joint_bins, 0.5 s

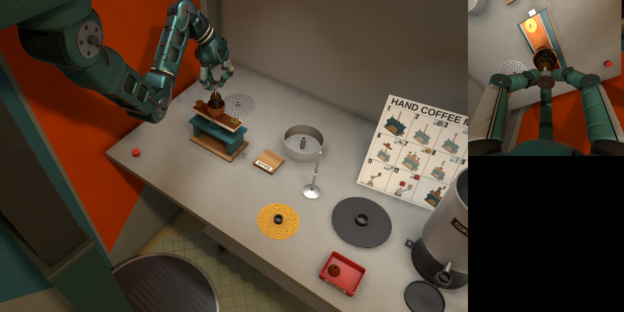R joints -21 24 101 -39 -106 -126, 507 91 1020, 0 0 -100, -64 77 0, 21, tips 0 -18 152, 16 9 152, -17 10 152. Torso joints 790. Base. Camera -157 -611 1774, 48 45 -75, 67 -74 -2

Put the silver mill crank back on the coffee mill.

125 116 139 123 142 138 11 128 128 128 128 128 128 128 127 128 128 128 128 128
